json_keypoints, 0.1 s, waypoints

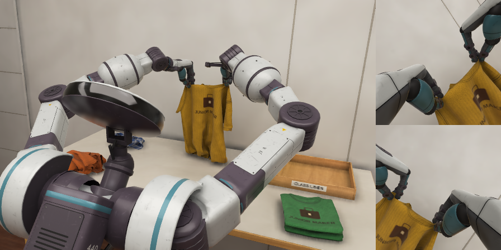R 1022 -22 1220, 51 15 -85, 82 23 53, 0, tips 21 49 154, 32 63 155, 6 61 153. L 1030 165 1193, 51 -13 -85, -82 22 -53, 0, tips 21 -45 153, 29 -64 155, 6 -61 154. Base. Camera -482 -473 1487, 88 37 -30, 40 -92 3
{"right": {"points": [961.7, -39.7, 1321.7, 1014.3, -24.4, 1214.4, 1030.6, -19.7, 1225.0], "thumb": [20.7, 48.7, 153.6], "index": [31.9, 63.1, 155.2], "middle": [5.8, 61.4, 153.0]}, "left": {"points": [968.5, 180.5, 1295.1, 1021.6, 167.1, 1187.8, 1038.0, 162.6, 1198.3], "thumb": [20.7, -45.1, 153.2], "index": [29.0, -64.2, 155.2], "middle": [5.6, -60.5, 153.8]}, "base": [0.0, 0.0, 0.000]}

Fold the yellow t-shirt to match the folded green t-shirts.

{"right": {"points": [922.5, -40.1, 1289.5, 971.5, -24.8, 1180.6, 988.1, -19.9, 1190.6], "thumb": [23.1, 69.2, 146.3], "index": [29.1, 47.3, 148.8], "middle": [6.2, 58.1, 151.8]}, "left": {"points": [930.1, 181.5, 1264.2, 979.9, 168.2, 1155.3, 997.1, 163.4, 1165.7], "thumb": [23.4, -64.0, 147.1], "index": [28.6, -49.9, 148.9], "middle": [6.3, -54.8, 150.8]}, "base": [0.1, -0.4, 0.000]}
